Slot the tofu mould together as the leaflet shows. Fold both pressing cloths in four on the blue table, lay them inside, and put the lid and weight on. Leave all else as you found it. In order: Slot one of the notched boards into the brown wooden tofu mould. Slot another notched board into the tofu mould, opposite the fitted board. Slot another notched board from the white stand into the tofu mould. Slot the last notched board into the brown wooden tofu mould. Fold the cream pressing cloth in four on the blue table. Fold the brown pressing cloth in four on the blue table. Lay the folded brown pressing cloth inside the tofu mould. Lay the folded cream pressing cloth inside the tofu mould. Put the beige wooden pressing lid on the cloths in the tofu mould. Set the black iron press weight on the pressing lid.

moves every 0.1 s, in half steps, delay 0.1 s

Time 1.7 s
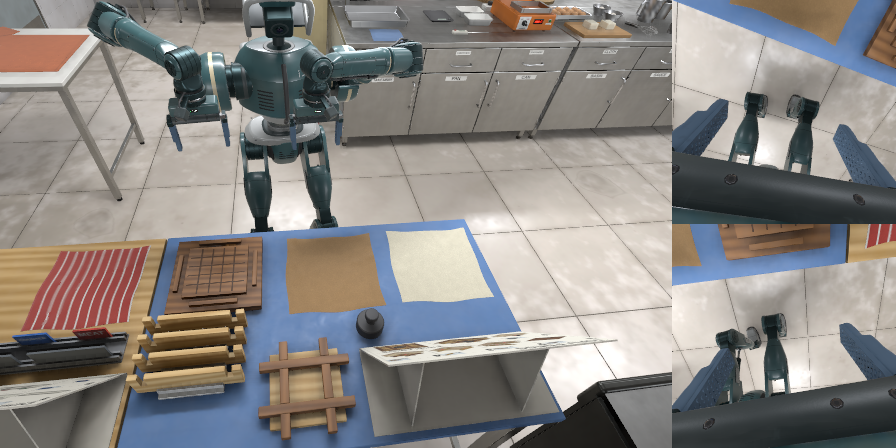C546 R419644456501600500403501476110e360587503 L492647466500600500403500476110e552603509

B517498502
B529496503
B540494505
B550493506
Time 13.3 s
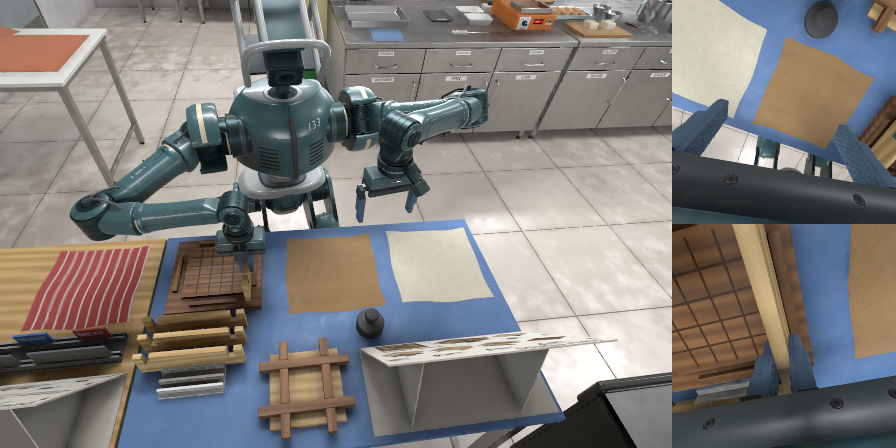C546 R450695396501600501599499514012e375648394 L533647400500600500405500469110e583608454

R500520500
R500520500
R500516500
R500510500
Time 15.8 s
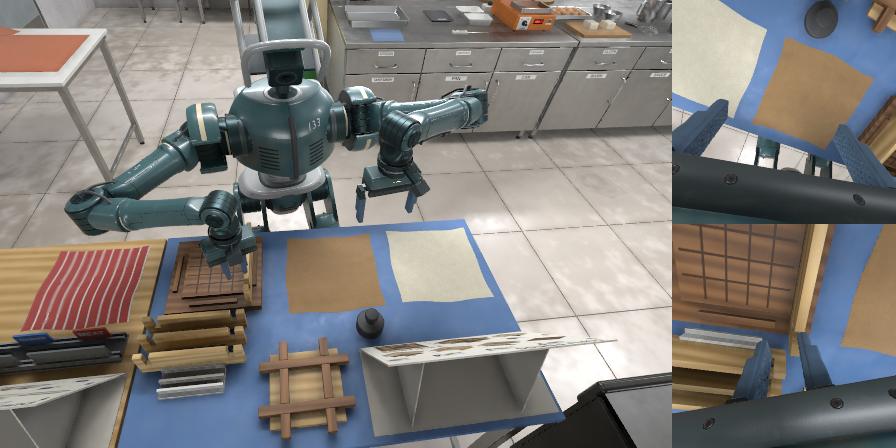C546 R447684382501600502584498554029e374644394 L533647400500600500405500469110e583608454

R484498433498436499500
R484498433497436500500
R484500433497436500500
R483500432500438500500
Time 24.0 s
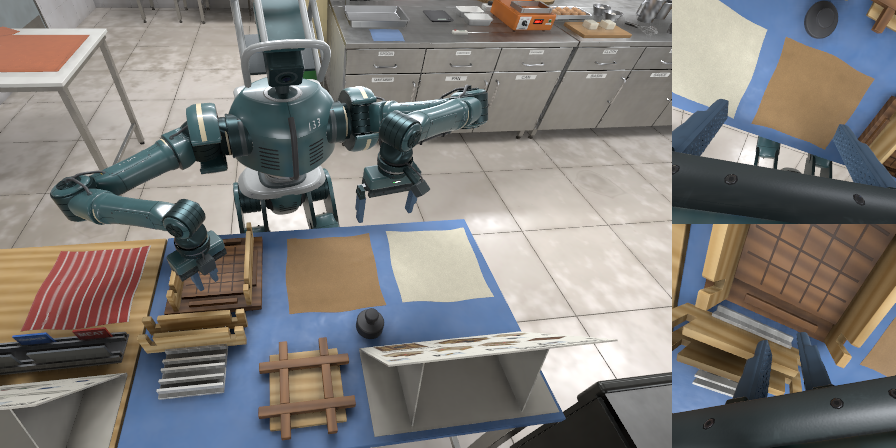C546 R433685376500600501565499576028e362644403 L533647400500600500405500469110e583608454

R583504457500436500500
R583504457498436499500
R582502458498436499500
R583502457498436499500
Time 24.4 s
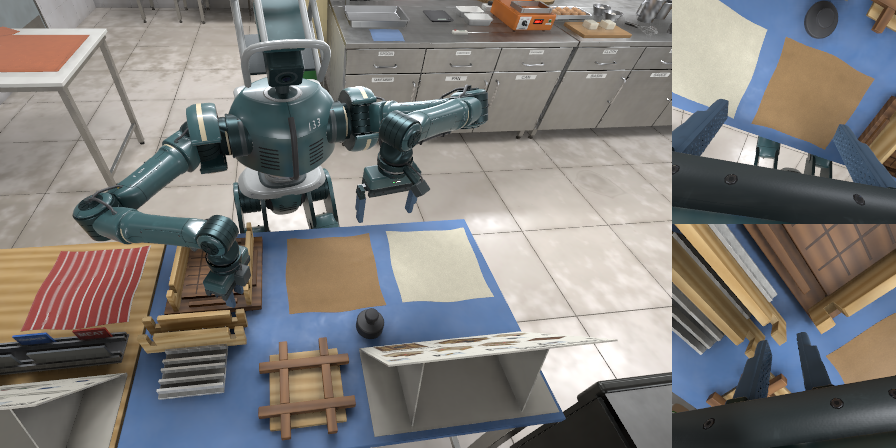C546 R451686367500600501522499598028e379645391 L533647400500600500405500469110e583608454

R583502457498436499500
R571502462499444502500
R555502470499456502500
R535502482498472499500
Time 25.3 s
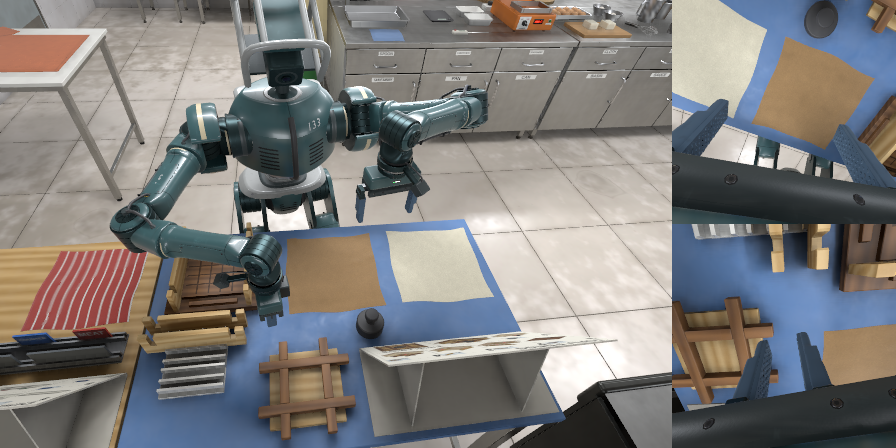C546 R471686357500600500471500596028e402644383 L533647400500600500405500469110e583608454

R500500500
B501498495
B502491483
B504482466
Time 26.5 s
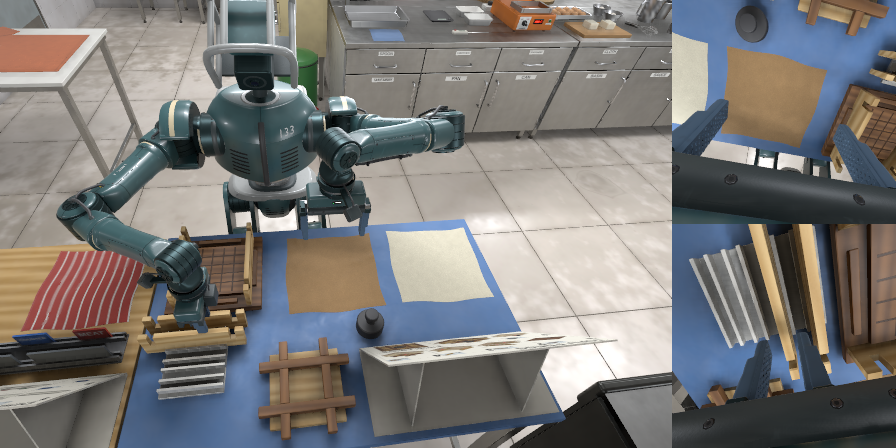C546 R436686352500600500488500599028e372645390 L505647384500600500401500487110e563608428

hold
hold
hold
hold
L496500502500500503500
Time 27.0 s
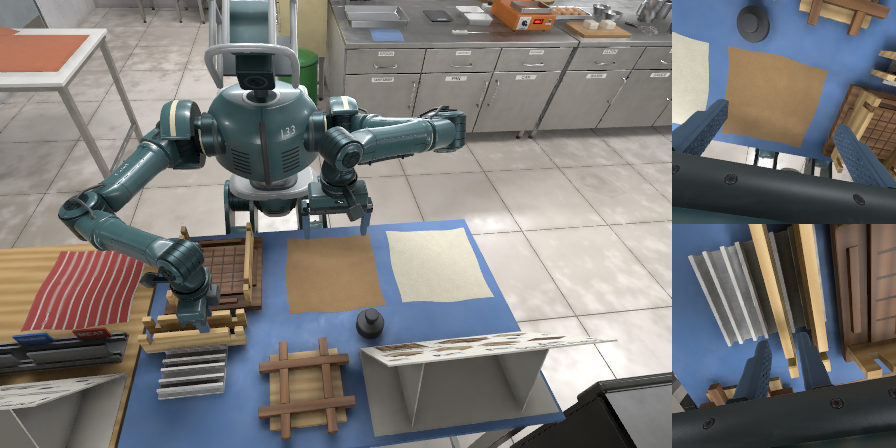C546 R436686352500600500488500599028e373644390 L505647384500600500401500487110e564608428

L488498506501498508500
L477494510503494515500
L464490512504490521500e503498505
L455486518506488528500e507498508
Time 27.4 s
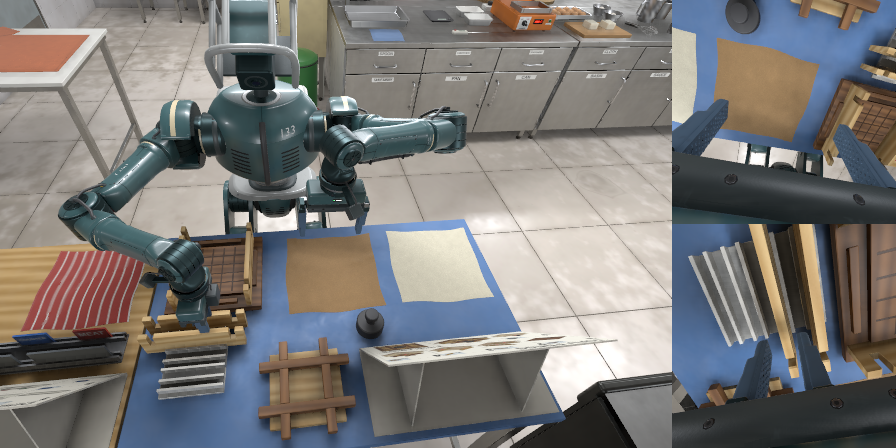C546 R436686352500600500488500599028e373644390 L502646385492600501402492484110e564609428

L444480525511486534500e508500509
L435470530513482541500e510502510
L427458534517478547500e511502512
L422442537523476552500e516506513
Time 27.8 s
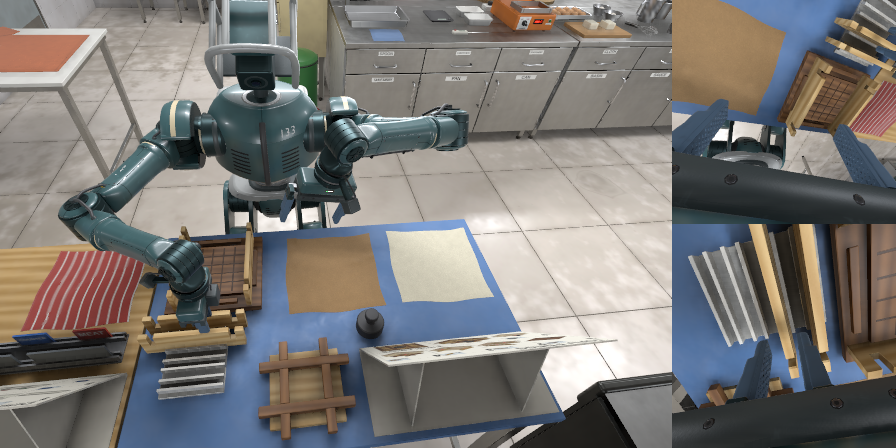C546 R436687352500600500488500599028e373645390 L489641391465594506410468471110e566608430

L422426540529472557500e514504514
L423410541536470560500e517506517
L428392539544468563500e517508517
L437376537553466565500e518508519
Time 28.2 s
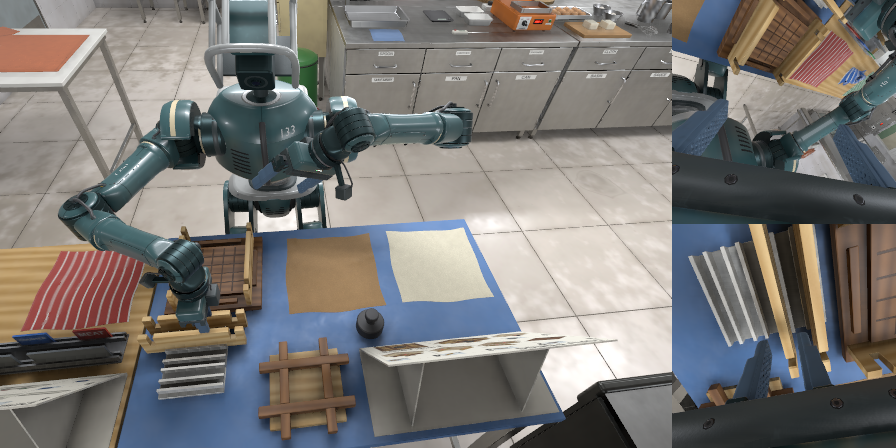C546 R436686352500600500488500599028e373644390 L473624399429569513437446444110e569609433

L451362530561466564500e519508521
L467352522568468565500e519508521
L486346512576470566500e519510521
L504348501582474563500e520510523
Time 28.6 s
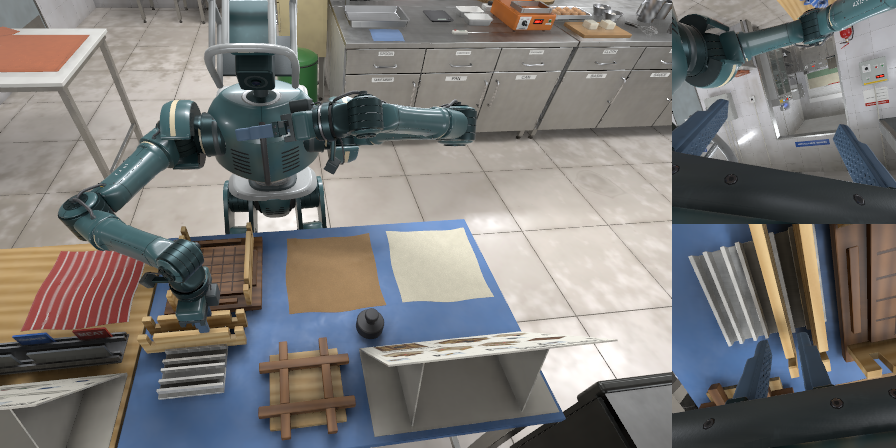C546 R436686352500600500488500599028e372644390 L463594405403521513480460410110e573610437

L523354488588478563500e518510522
L537368476592482561500e518512522
L552384464596486559500e518512522
L561406456597490558500e517512524
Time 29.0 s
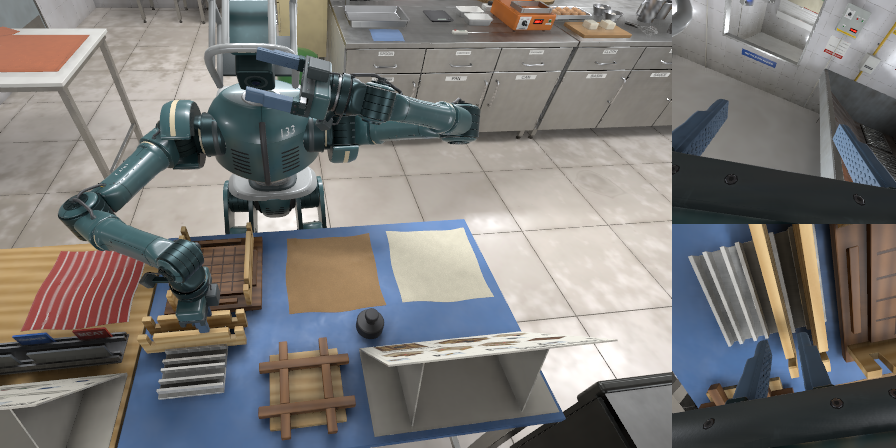C546 R436687352500600500488500599028e372644390 L469564401404473494500521402110e576612442

L566430450597492555500
L565456447598496550500
L563478450595500548500
L556500455592502545500
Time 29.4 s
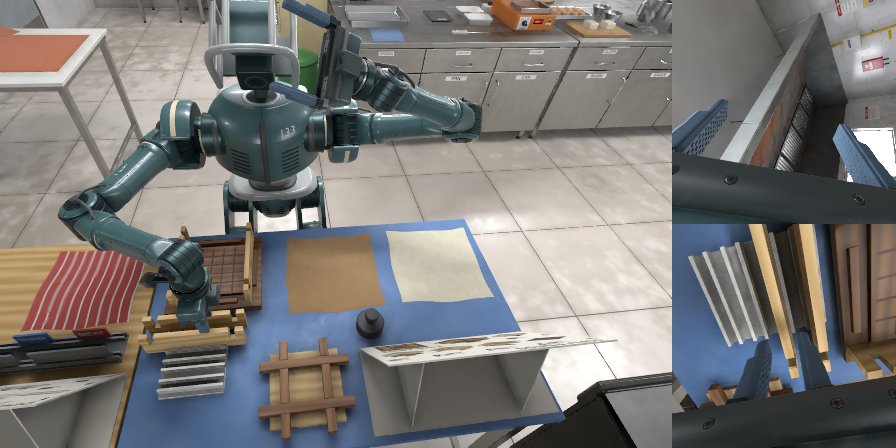C546 R436686352500600500488500599028e372645390 L483551391420453462483578439110e580614448

L550518460589502543500e512512517
L542532470582502538500e512516514
L533544478579504533500e510512516
L527550486574504529500
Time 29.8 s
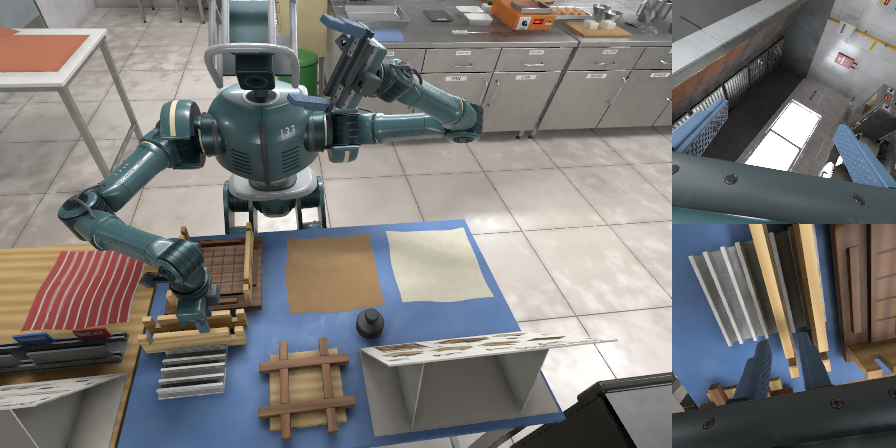C546 R436687352500600500488500599028e372644390 L493556384433463436455589496110e583616452

L519552495567504525500
L513552503559504522500
L509550508553504517500
L507544511546502513500
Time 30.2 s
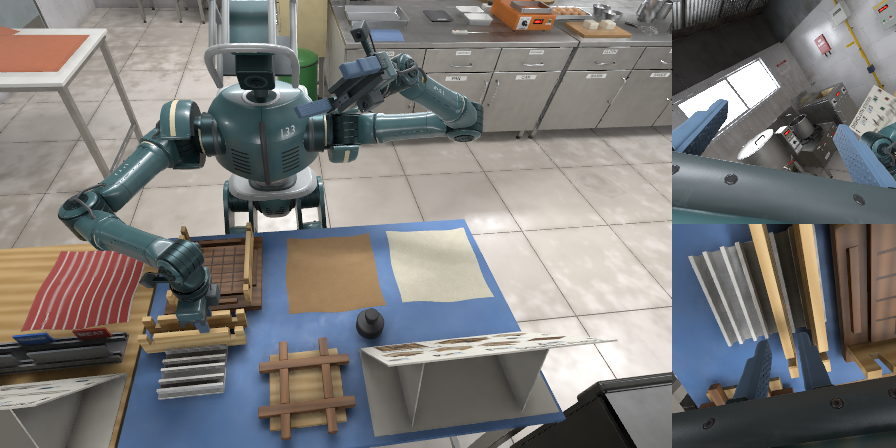C546 R436686352500600500488500599028e372644390 L497567383435485425440571538110e584618456

L504538511538502510500
L504532511529502508500
L504524508521500506500
L501514506513500503500
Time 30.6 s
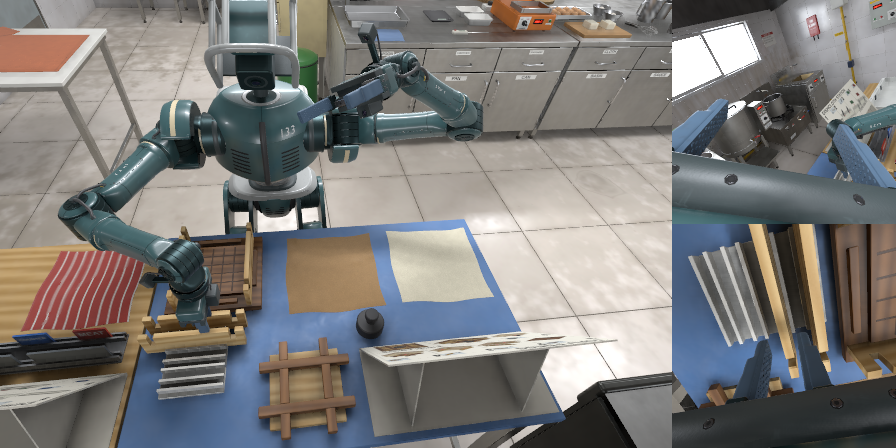C546 R436686352500600500488500599028e372644390 L498575385434500424436554555110e585619458

hold
L500500500502500501500
L500500500
hold
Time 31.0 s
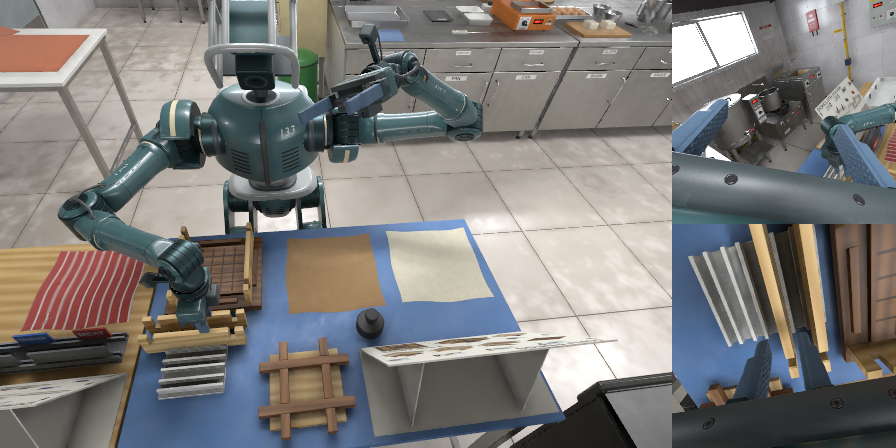C546 R436686352500600500488500599028e372644390 L498576386435502424435551557110e585619459

hold
R500510500
R500522500
R500540500
R501554498
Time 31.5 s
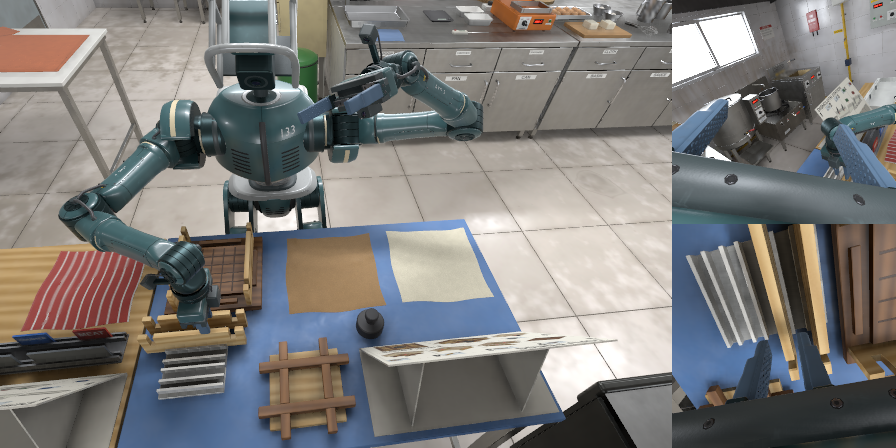C546 R436689352500600500488500599028e372645390 L498576386435502424435551557110e585619459

R501556498
R502552501
R500540500
R500530500500500500472
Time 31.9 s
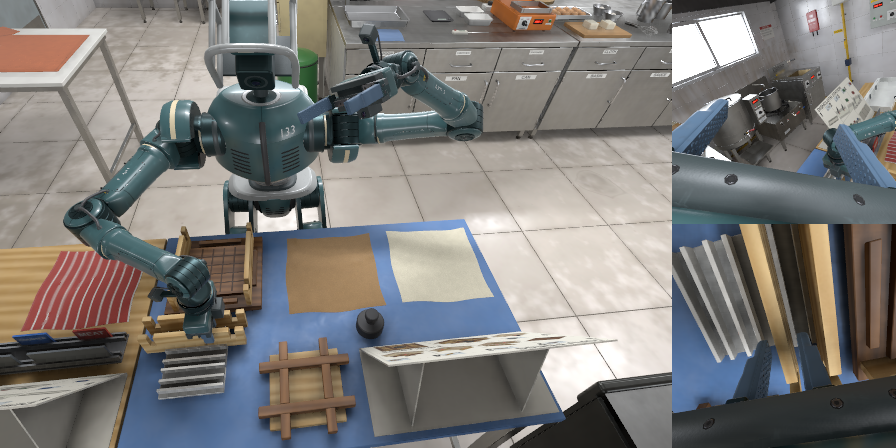C546 R436700352500600500488500599028e372650391 L497576386435502424435551557110e585619459

R500514500
hold
R500500500
L500500500500500500460
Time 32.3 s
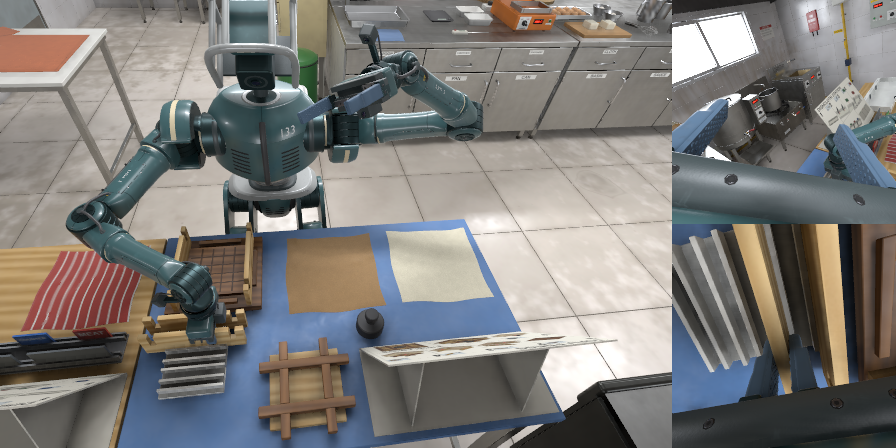C546 R436704352500600500488500599012e372652391 L497576386435502424435551557110e585619459

R500490500 L496514499503504500460
R500476500 L488534498506510502460
R500448500 L479562501511516506460
R500424500 L470588502515522510460
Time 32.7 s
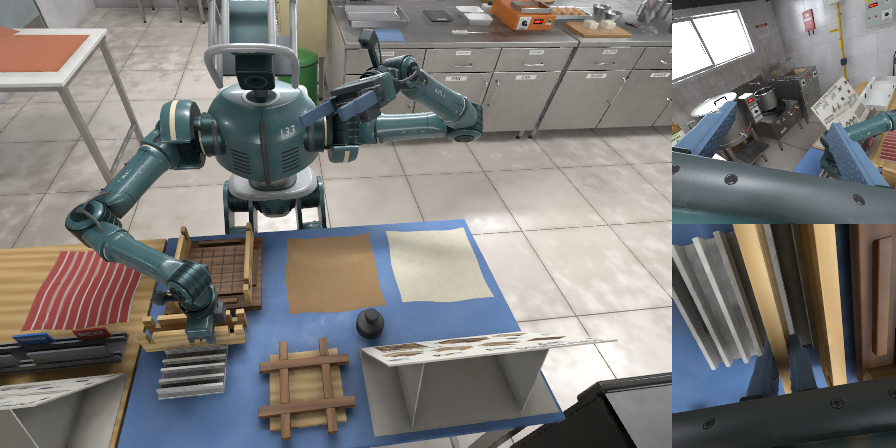C546 R436702352500600500488500599012e372651391 L496579386432503427437549560090e586620459

R502406501501500498500 L466602501517526511460
R505400504502500494500 L464606500520528511464
R512404514502500481500 L463606501520528511500
R517416527505500465500 L462604503520528511500
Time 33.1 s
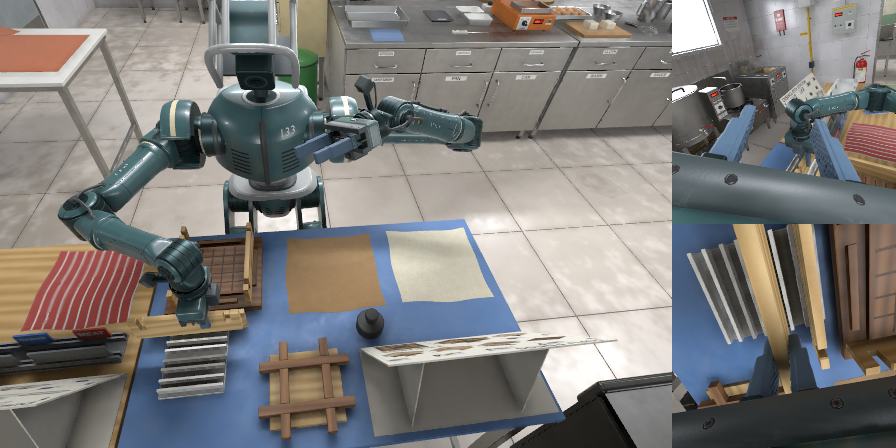C546 R437683352502600500488500599012e372643390 L489600386420506441446536576054e588629458

R524426537506500451500 L462604503518528509500e498550478
R530434542508500439500e469510513 L463604501517528511500e493558471
R534436548508498435500e441532535 L464604500518528509500e491570467
R532436549508498432500 L466602501518528509500e483578466
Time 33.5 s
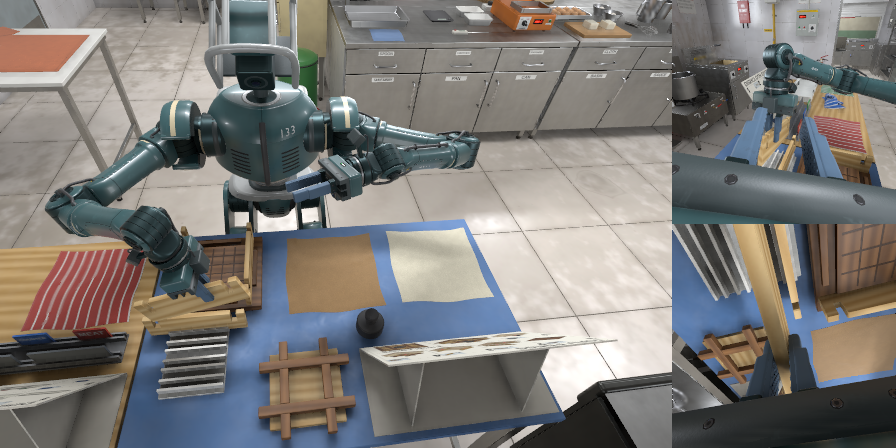C546 R442666359535594504488500599012e364644394 L481622386409506459461521590036e587641454

R530434549508500432500 L465604502518528509500e475592467
R531432548508500432500 L466602501517528511500e465606470
R529430547508500432500 L473586502515524510500e463590476
R527428547510498433500 L482564501512516507500e471558485
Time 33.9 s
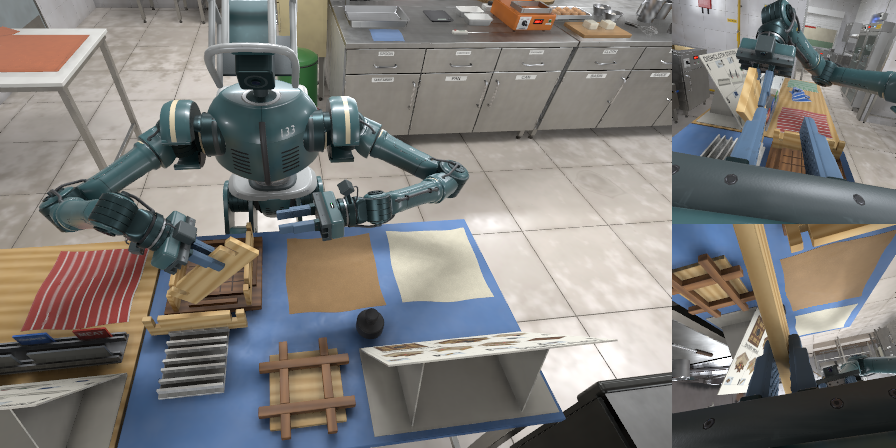C546 R448652370575566509488500599012e353652402 L474644386402502479479506598036e582660447

R525426548510498433500 L489536501507508503500e483528492
R524426547508500432500 L496514499503504500500e495508496
R519436541508500442500 Le498502499
R512452530505500458500 L500500500
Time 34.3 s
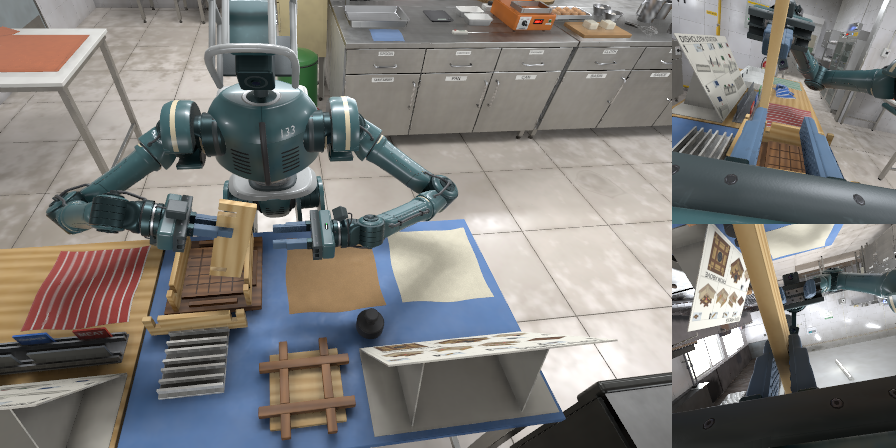C546 R453636380597521512487500599012e347663410 L471653386401500488488500599036e578668445

R507472516503498474500
R502490507
R502498501
hold
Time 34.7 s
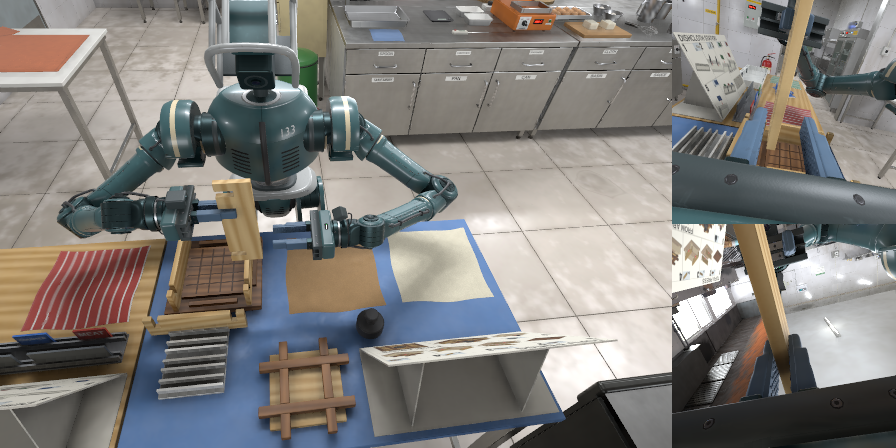C546 R455629384599500513487500599012e348669413 L471653386401500488488500599036e578668445

hold
hold
L488500496
L475502493
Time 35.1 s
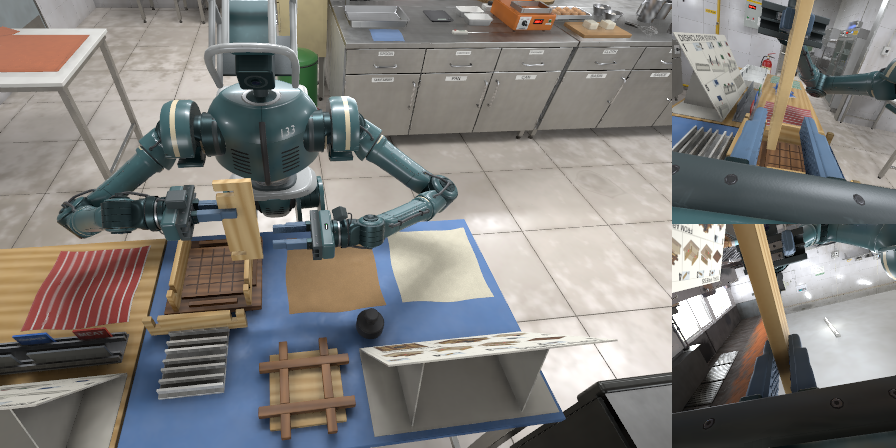C546 R455629384599500513487500599012e348669413 L471653386401500488488500599036e578668445

L461504492
L453504491
L451500491
L454500494e478496464
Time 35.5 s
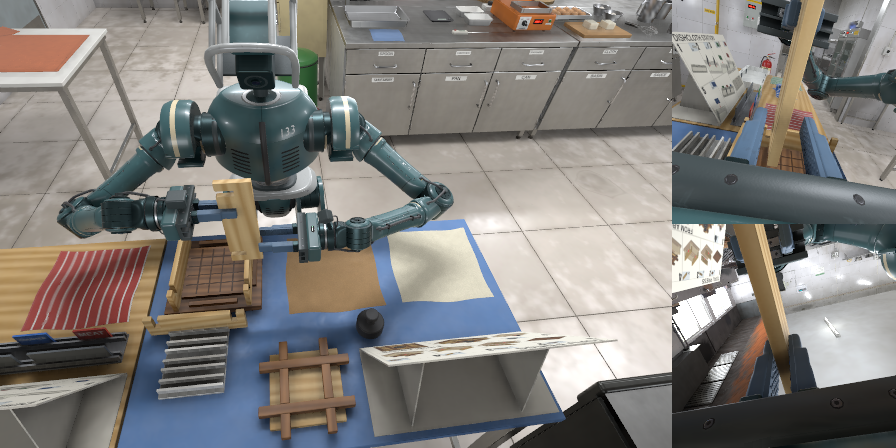C546 R455629384599500513487500599012e348669413 L462654384401500488488500599036e574670439

L464500497e484492472
L477500497500498500464
L488500498
hold
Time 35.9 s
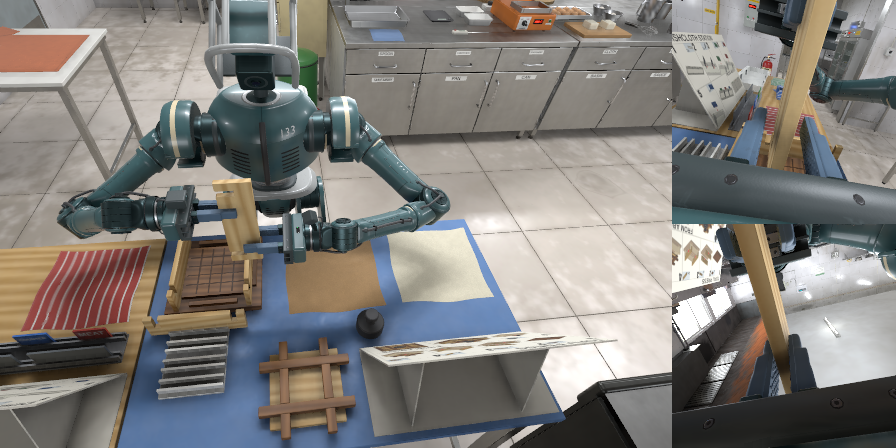C546 R455629384599500513487500599012e348669412 L455654383401500487487500599031e570669433

hold
hold
hold
R500500500500500500522
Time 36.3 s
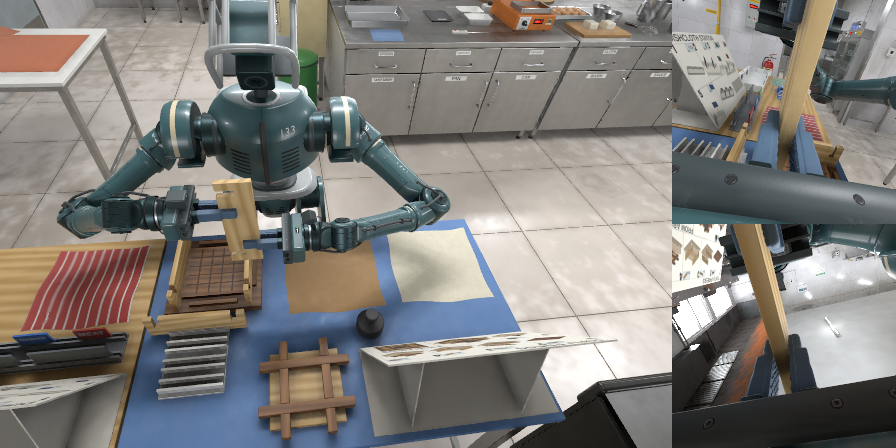C546 R455629384599500513487500599012e348669412 L455654383401500487487500599012e570669432

hold
hold
hold
hold
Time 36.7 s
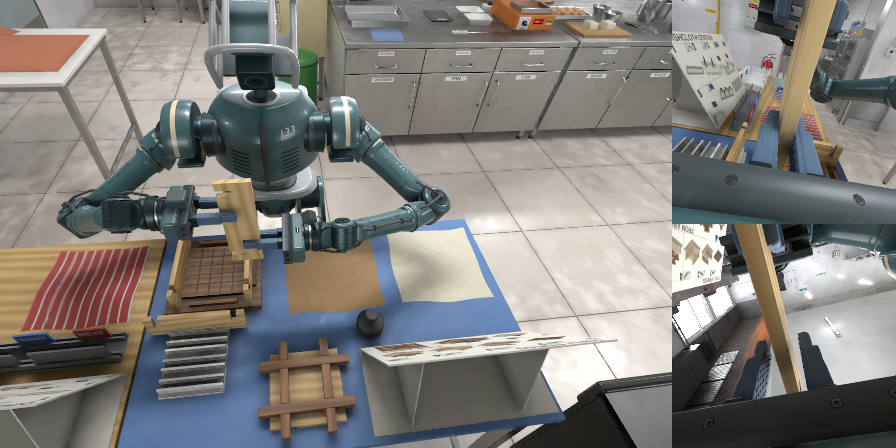C546 R455629384599500513487500599033e348669413 L455654383401500487487500599012e570669432

hold
R496500499
R476500498 L503498500
R451500494 L504498501
R421500490 L509500502
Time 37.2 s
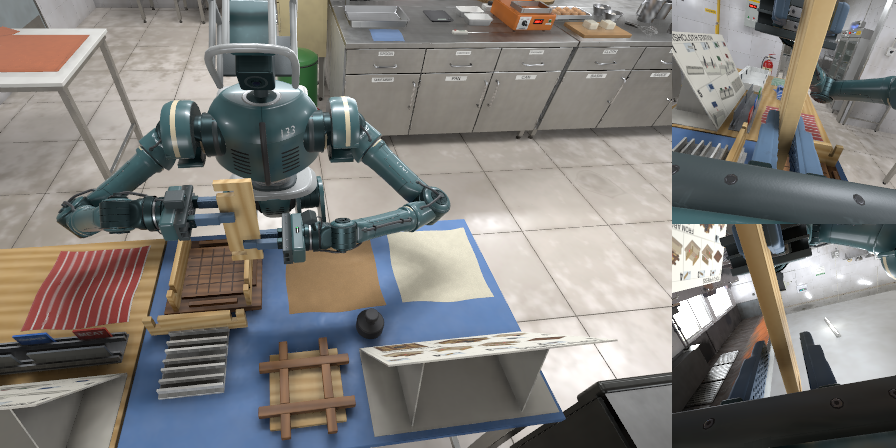C546 R453629384599500513487500599034e347669414 L455654383401500487487500599012e570669433

R400502487500500500495 L512500502
R404512485498500509500 L509502505501502496500
R428526481497500520500 L501506511502502488500
R463546478496500537500 L490512522504500473500
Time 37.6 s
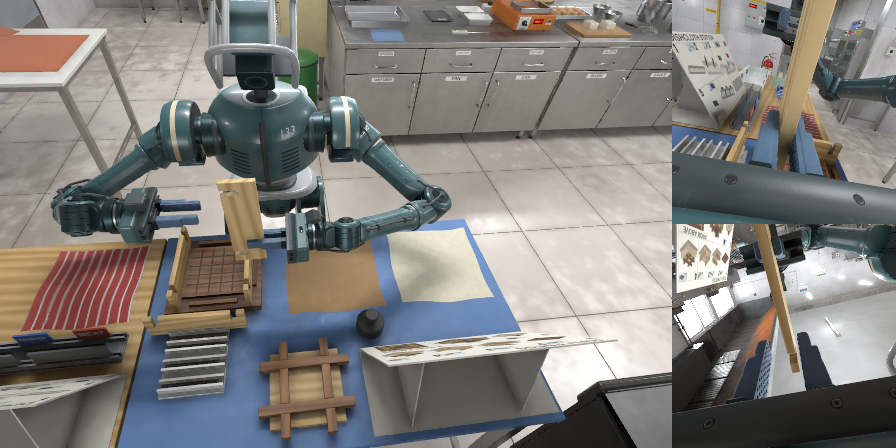C546 R435630381599503512488500599029e339668423 L457654384401501487487500599012e571668434

R494562475494500552500 L479518532507500457500
R508572473494500559500 L473522540505500445500e494370459
R513576472494500562500 L471526543506500441500
R513576472493500563500 L469524545509500438500
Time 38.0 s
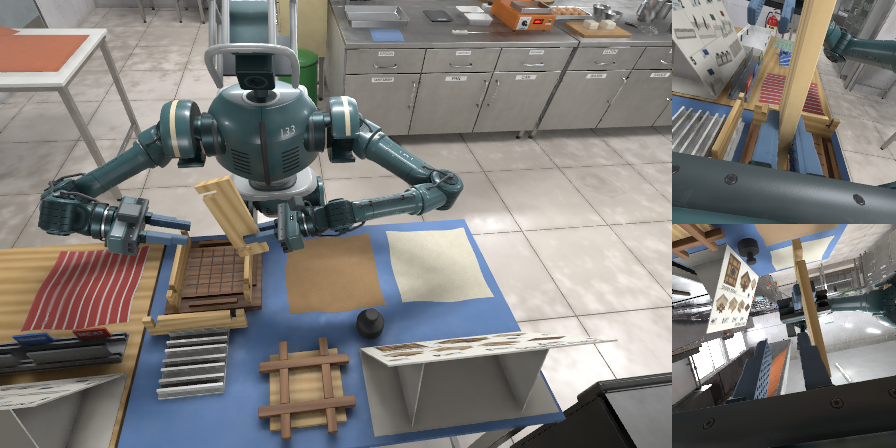C546 R431643376593536512487500599029e339661419 L454658390405530488488500599012e573648428

R513574472492500565500 L471524543509498438500
R513572472491502562500 L473522543507498437500
R510572472491502562500 L475520544507498437500
R506576474491500562500 L475518544508500439500e390402468
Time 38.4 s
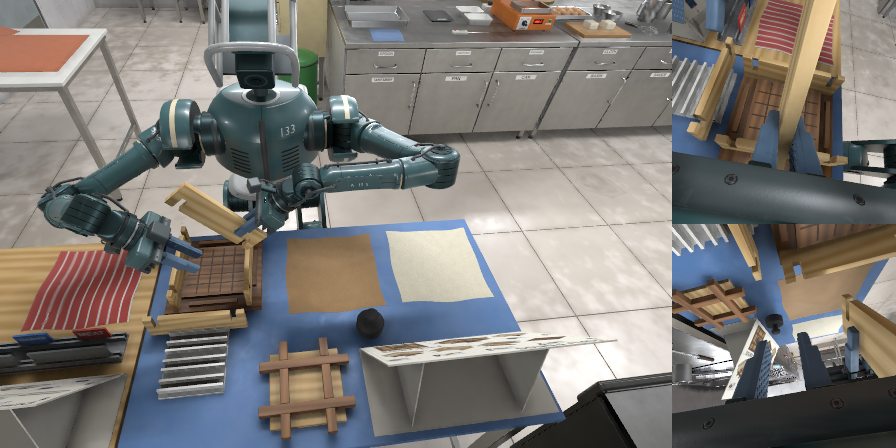C546 R434659370566574509487500599029e347655407 L447663399428569491487500599012e560623418

R504578475491500562500 L477516545508500439500
R501584480491500562500 L477516548508500439500
R498584483491500559500e554480464 L477514548508500442500
R497572488492500548500e543472473 L480518548506500451500
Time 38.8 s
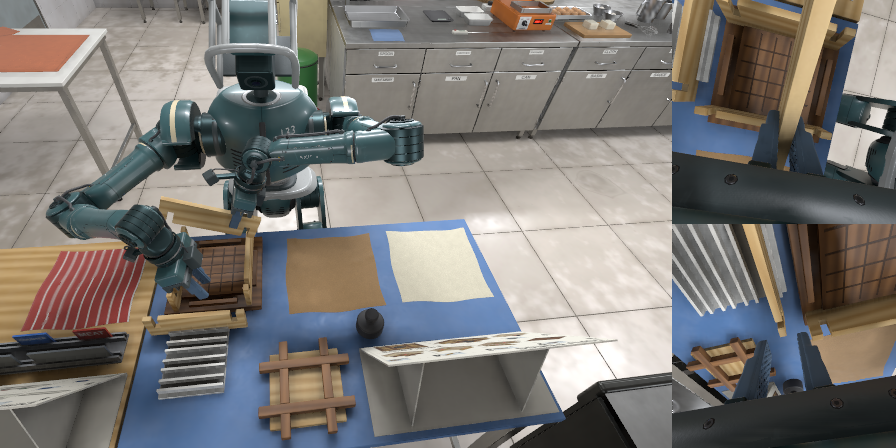C546 R435676365526596504487500599029e360652397 L442666409467594495487500599012e534604412

R498550490495502535500e531474481 L484524549504500463500
R498526496e515486491 L489534552504500475500
R500508497499500504500 L493538553503500487500
L495532545501500493500
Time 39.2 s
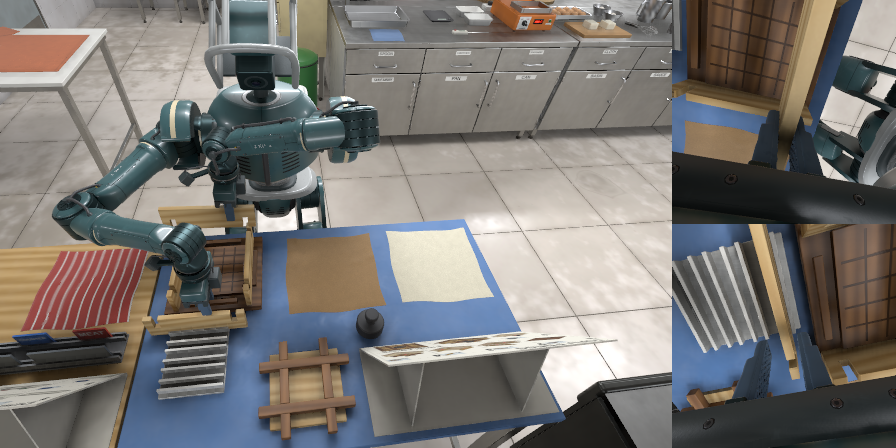C546 R434687363500600500488500599029e367647393 L438672420496600499486500599012e512599412

L498522532
L499512514501500498500
L499504504
hold
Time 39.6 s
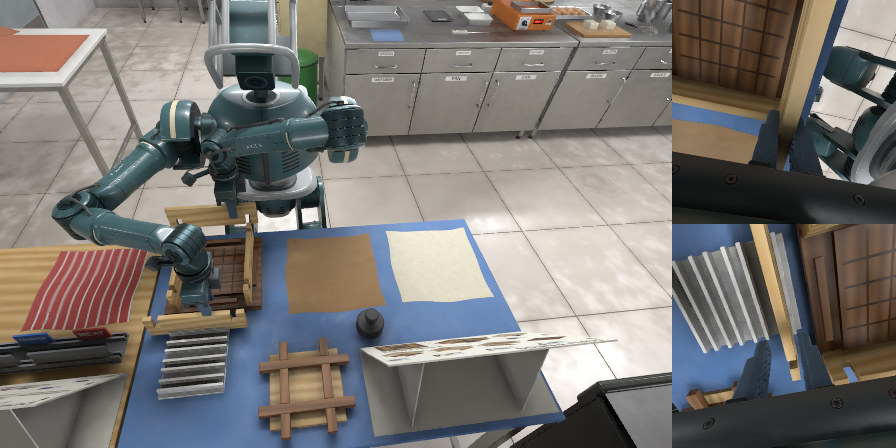C546 R434687363500600500488500599029e367647393 L437677427500600500486500599012e507599412

hold
R502514501 L498504499499500502500
R502530501 L498508496
R502542501 L497514495499502504500
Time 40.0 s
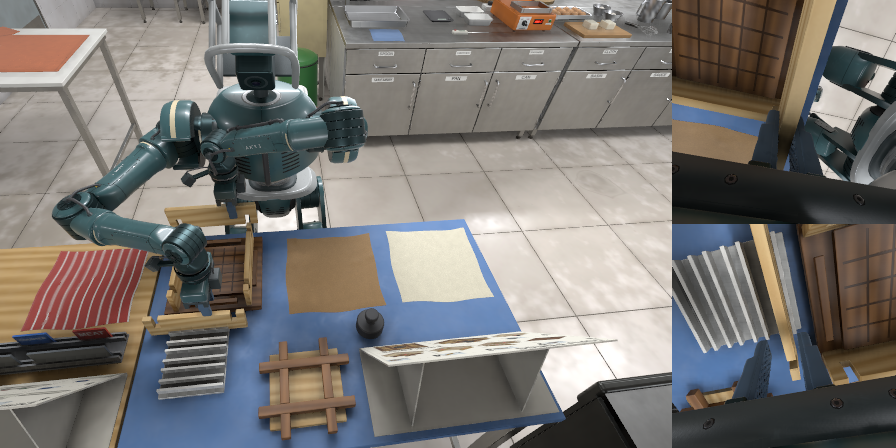C546 R435688363500600500488500599029e367647393 L437678427500600500486500599012e507599412

R500548500 L497518495
R500548500 L498524499e494502498
R500544500 L500528500
R500534500 L500534500
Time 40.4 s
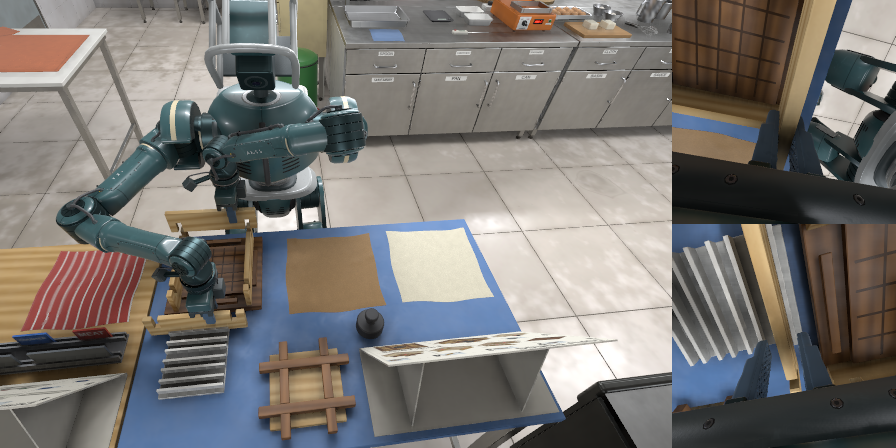C546 R435698363500600500487500599029e366652393 L437682426498600500487500599012e506600411

R500522500 L500538500
R501510498 L500540500
L500540500
L500538500
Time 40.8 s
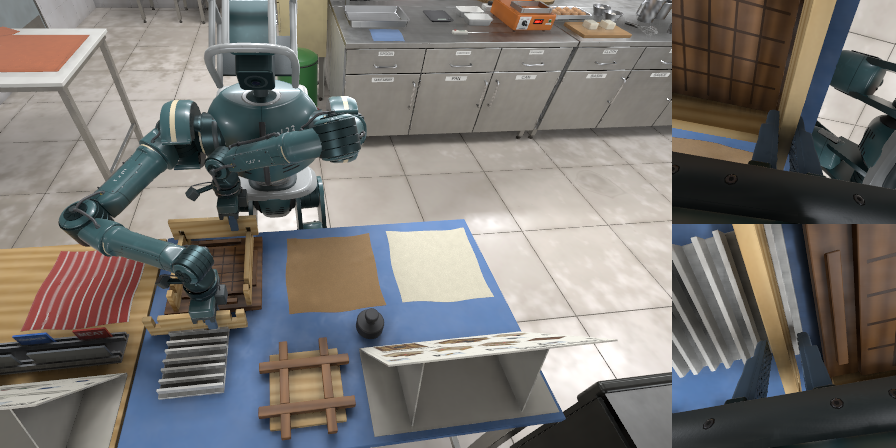C546 R435703363500600500488500599029e366654394 L437690426499600499487500599012e504603410

L502534501
L499526502
L500520500
L500516500
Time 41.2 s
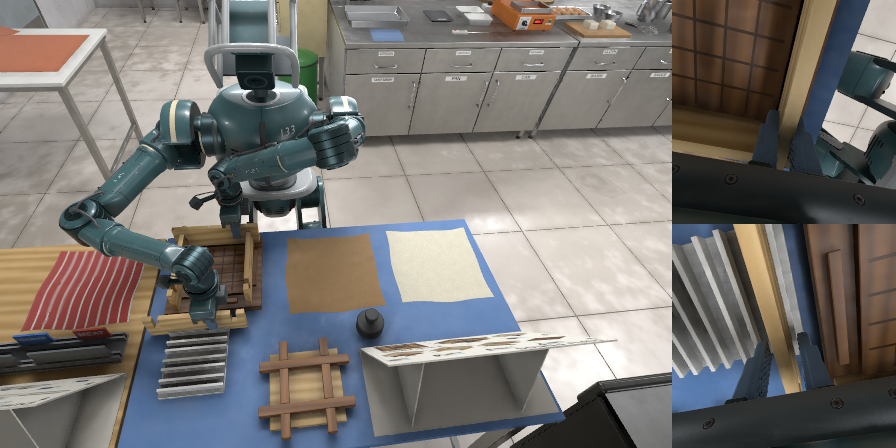C546 R435703363500600500488500599029e366654394 L437697426498600499487500599012e501607408

L500510500
L499504502
hold
hold
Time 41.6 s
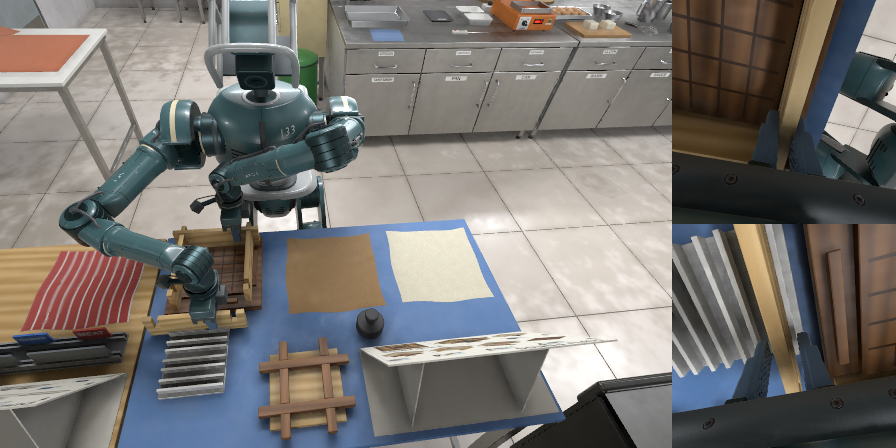C546 R435703363500600500488500599029e367654394 L437699426498600499487501599012e500608408

R499500502500500500471 L500500500500500500516
hold
R500500500
hold
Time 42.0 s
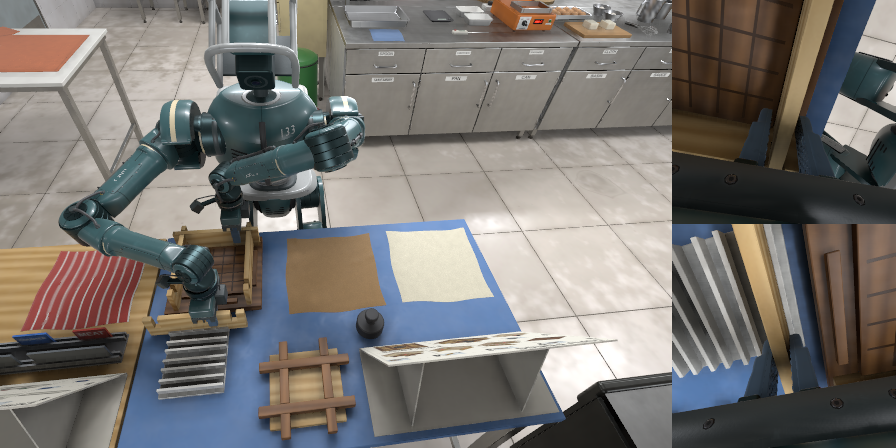C546 R435703363500600500488500599012e366654394 L437699426498600499487501599028e500608408

hold
hold
R500492500 L500492500e501490506
R500478500 L500476500
R500454500 L500454500
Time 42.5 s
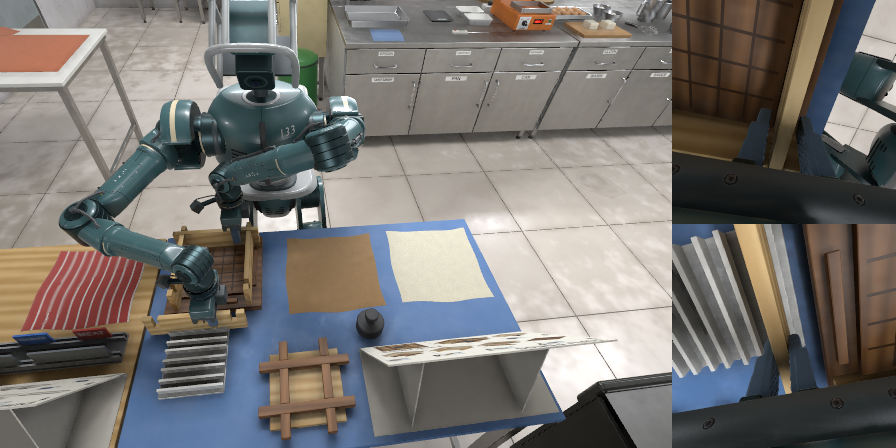C546 R435703363500600500488500599012e366654394 L437699426498600499487501599028e500607408

R500430500 L504434498499500502500
R502410501501500498500 L513426490500500510508
R505400504501500496500e502444494 L526430480498500522500e592474510
R509404508501500486500e489442501 L545438467495500535500
